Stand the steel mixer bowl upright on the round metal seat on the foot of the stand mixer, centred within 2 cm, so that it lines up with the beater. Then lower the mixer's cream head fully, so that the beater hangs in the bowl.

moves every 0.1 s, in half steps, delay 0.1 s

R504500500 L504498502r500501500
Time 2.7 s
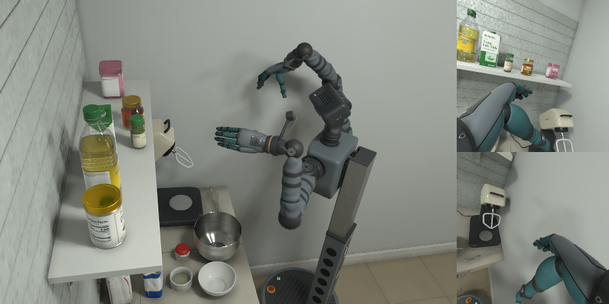C537 R555697621500600500418500557096t515488623i521606624m504606625r487607622l472604602e619691636 L515695536450546573585541532096t515512623i521394624m504394625r487393622l472396602e566748494

L498500504498504496500t500494501i500506501m500506500r500506500l500504502
R504500502 L488502510498508490500t500489501i500511501m500512500r500512500l500509504
L474506518496516480500t500489501i500512501m500512500r500512500
L462510524494522474500t500488500i500512500m500512500r500512500
L452522530492528470500t500488500i500511500m500512500r500512500l501505503
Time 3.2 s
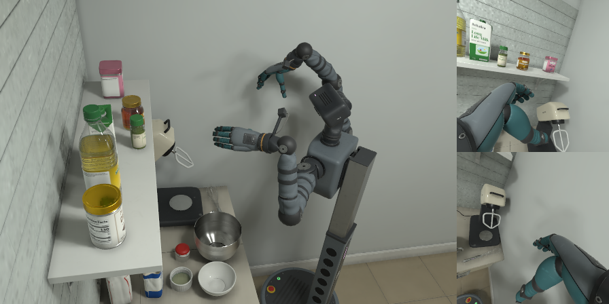C537 R555697621500600500418500557096t515488623i521606624m504606625r487607622l472604602e619691636 L509697540466555576593530520077t515499624i521408626m504407625r488407622l472404606e566742495

L444534535492534468500t500488500i500511500m500512500r500512500l501509503e494446516
L440544535494536468500t500487500i500511500m500512500r500512500l501514503e484452522
L444554533496536474500t500489500i500511500m500512500r500512500l500516501
L446564533496536478500t500490500i500511500m500511500r500511500l500512500
L448580530496536482500t500492500i500506500m500505500r500505500l500509500
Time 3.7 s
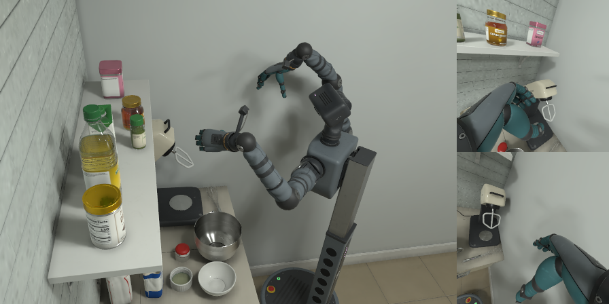C537 R555697621500600500418500557096t515488623i521606624m504606625r487607622l472604602e619690636 L495710549509563577599503486040t515482624i521426626m504426625r488426622l473423609e560730502

L450596530498538486500t500498500i500504500m500504500r500503500
L456610524498538494500t500497500
L464618518498536502500t500497499i500504499
L478622510498534510500t499500500i500501500
L490622502498530516500t500499500
